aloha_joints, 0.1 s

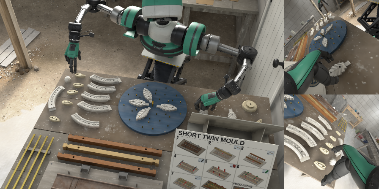R joints 85 104 -63 122 96 -59 5, 450 -389 93, 0 0 -100, 96 26 0, 96, tips 15 -12 123, 23 106 124, 6 106 125, -10 40 66, -21 39 60. L joints -43 80 63 106 120 -82 -65, 405 397 47, 0 0 -100, -30 95 0, 57, tips 15 -10 125, 24 -83 125, 6 -82 126, -10 -40 65, -21 -39 59. Torso joints 163. Base. Camera 1527 523 1309, -62 -28 -73, -42 91 1
[-0.745, 1.394, 1.103, 1.854, 2.094, -1.435, -1.133, 0.59, 0.015, -0.010, 0.125, 0.024, -0.083, 0.125, 0.006, -0.082, 0.126, -0.010, -0.040, 0.065, -0.021, -0.039, 0.059, 1.490, 1.821, -1.096, 2.130, 1.679, -1.028, 0.080, 1.00, 0.015, -0.012, 0.123, 0.023, 0.106, 0.124, 0.006, 0.106, 0.125, -0.010, 0.040, 0.066, -0.021, 0.039, 0.060, 0.163, 0.000, 0.000, 0.000]

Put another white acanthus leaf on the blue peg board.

[-0.756, 1.391, 1.074, 1.855, 2.082, -1.409, -1.152, 0.60, 0.015, -0.010, 0.125, 0.024, -0.083, 0.125, 0.006, -0.082, 0.126, -0.010, -0.040, 0.065, -0.021, -0.040, 0.059, 1.491, 1.821, -1.095, 2.130, 1.679, -1.029, 0.081, 1.00, 0.015, -0.012, 0.123, 0.023, 0.106, 0.124, 0.005, 0.106, 0.125, -0.010, 0.040, 0.066, -0.020, 0.038, 0.060, 0.163, 0.000, 0.000, 0.000]
